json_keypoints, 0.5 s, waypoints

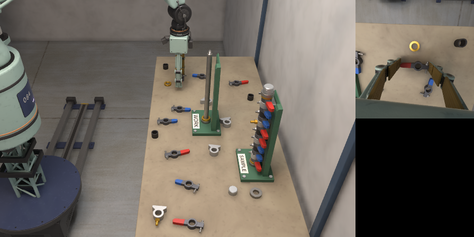R 767 313 40, 0 0 -100, 11 99 0, 100. Base. Camera 777 -1170 977, -1 78 -63, 100 1 -1
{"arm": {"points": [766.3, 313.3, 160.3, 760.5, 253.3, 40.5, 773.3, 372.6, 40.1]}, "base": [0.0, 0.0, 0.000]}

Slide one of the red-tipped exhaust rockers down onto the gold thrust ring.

{"arm": {"points": [771.9, 208.1, 323.1, 767.5, 151.2, 203.0, 775.7, 265.4, 203.1]}, "base": [0.0, -0.1, 0.000]}
